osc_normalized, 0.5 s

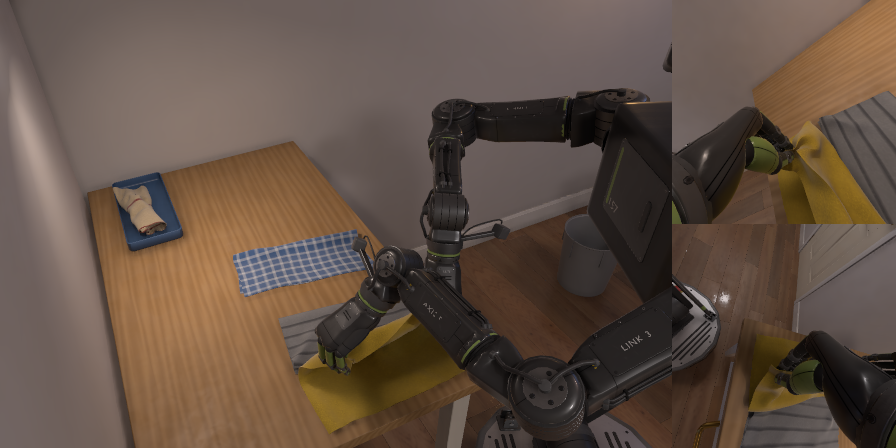R 397 0 868, 9 -27 -96, 1 96 -27, 0, tips 14 40 125, 18 53 126, 5 51 126, -13 47 121, -28 49 110. L 597 95 875, 2 -7 -100, -90 -43 1, 0, tips 14 -37 124, 20 -50 125, 4 -48 125, -13 -48 122, -28 -49 110. Base. Camera 572 751 1672, 2 -80 -60, -100 0 -4

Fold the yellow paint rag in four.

[-0.055, 0.120, -0.134, -0.130, -0.002, 0.000, 1.00, 0.000, 0.000, 0.000, 0.000, 0.000, 0.000, 0.000, 0.000, 0.000, 0.000, 0.000, 0.000, 0.000, 0.000, 0.000, -0.041, 0.111, -0.138, -0.056, -0.027, 0.001, 0.99, 0.000, 0.000, 0.000, 0.000, 0.000, 0.000, 0.000, 0.000, 0.000, 0.000, 0.000, 0.000, 0.000, 0.000, 0.000, 0.000, 0.000, 0.000]
